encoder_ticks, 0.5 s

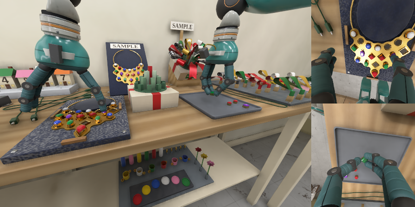R joints 82 79 -60 103 92 -88 32, 488 -317 908, 1 0 -100, 98 20 1, 7, tips 0 -13 145, 12 10 147, -12 11 147. L joints 114 47 -92 97 -84 84 -16, 487 109 904, 1 18 -98, 2 -98 -18, 126, tips 0 76 145, 12 -74 147, -12 -74 147. Torso joints 437. Base. Head -16 23. Camera 191 -25 1011, 89 -26 -38, -28 -96 0
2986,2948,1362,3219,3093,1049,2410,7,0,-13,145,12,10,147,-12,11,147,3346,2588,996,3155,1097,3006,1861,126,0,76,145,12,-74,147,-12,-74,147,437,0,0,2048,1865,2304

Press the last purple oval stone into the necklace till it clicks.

3092,2791,1349,3253,3089,976,2622,0,0,-11,145,12,8,146,-12,9,147,3391,2616,1004,3162,1130,3081,1844,126,0,75,145,12,-74,147,-12,-74,147,436,0,0,2048,1865,2304
